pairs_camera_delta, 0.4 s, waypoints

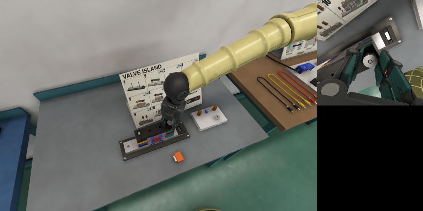R 52 73 633, -3 58 82, 91 36 -22, 33. Base. Camera 1544, 2 -58 -82

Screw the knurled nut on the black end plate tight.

position x=+0 y=+0 z=-1 rotation rx=+1.3 ry=-27.1 rz=-38.5 | base forward=+0 left=+0 turn_left=+0.0
